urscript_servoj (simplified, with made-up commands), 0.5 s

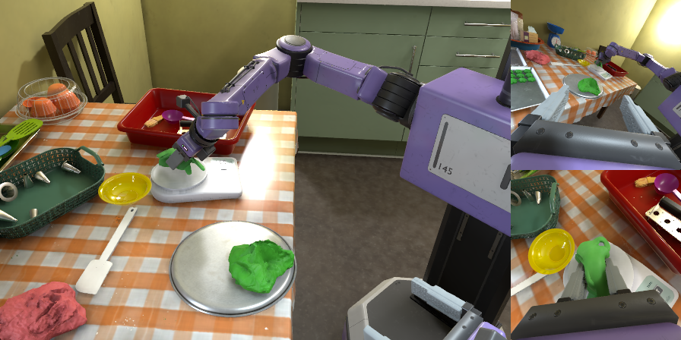R joints 125 76 54 103 22 111 61, 514 -539 80, 19 -61 -77, -95 -30 0, 35. L joints 129 37 28 84 64 -82 98, 565 115 190, -2 -99 -13, -98 0 18, 94. Torso joints 554. Camera 969 287 712, -53 -62 -58, -76 64 1
right: servoj([2.1828, 1.3248, 0.9377, 1.7948, 0.3795, 1.9400, 1.0671])
right: rq_move(160)
left: servoj([2.2571, 0.6387, 0.4915, 1.4657, 1.1146, -1.4312, 1.7158])
left: rq_move(0)
set_torso([0.554])

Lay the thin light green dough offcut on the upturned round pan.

right: servoj([2.2545, 1.2922, 0.9481, 1.7823, 0.3824, 2.0296, 0.9848])
right: rq_move(177)
